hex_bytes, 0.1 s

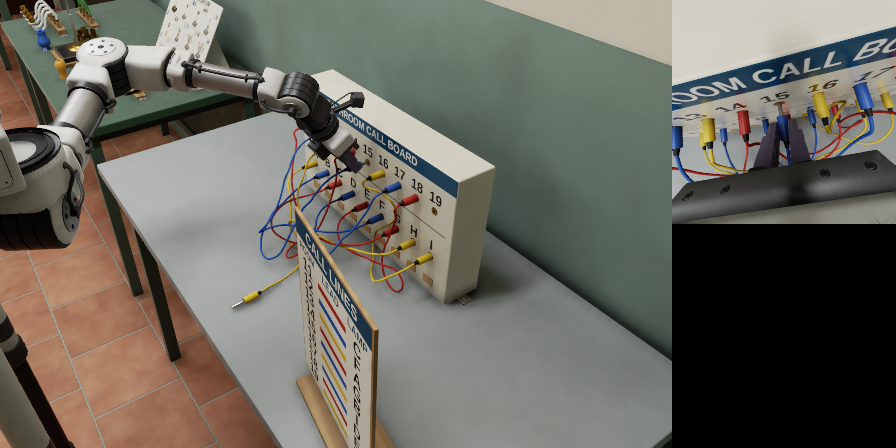R 20 671 1091, 44 85 29, 55 1 -84, 14. Base. Camera 885, -1 60 80, 100 2 0

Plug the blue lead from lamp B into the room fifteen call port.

8237FB81C800800800FFF800800800
